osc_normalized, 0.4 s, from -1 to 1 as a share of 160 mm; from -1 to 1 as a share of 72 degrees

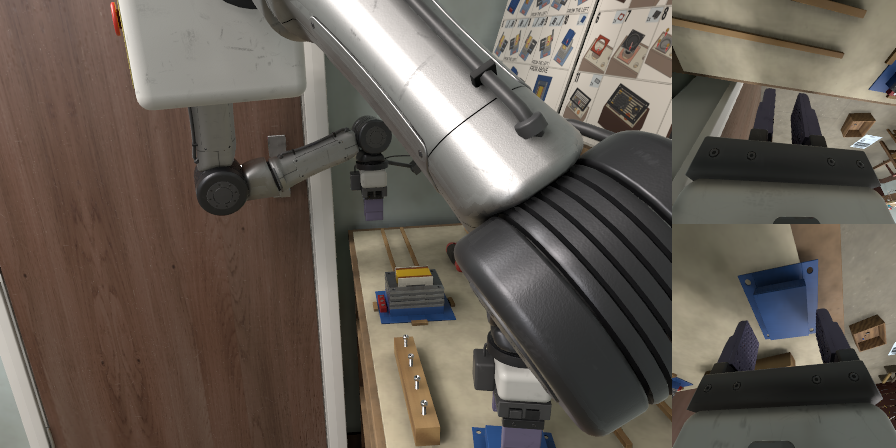R 262 -307 52, 0 0 -100, -48 -88 0, 68. L 344 293 117, 0 0 -100, -31 -95 0, 22. Base. Camera -71 -700 489, 29 89 -34, 94 -33 -5

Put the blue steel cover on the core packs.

[0.000, -0.006, -0.038, 0.000, 0.000, 0.000, -0.45, 0.001, 0.004, 0.000, 0.000, 0.000, 0.000, 0.53, 0.000, 0.000, 0.000]
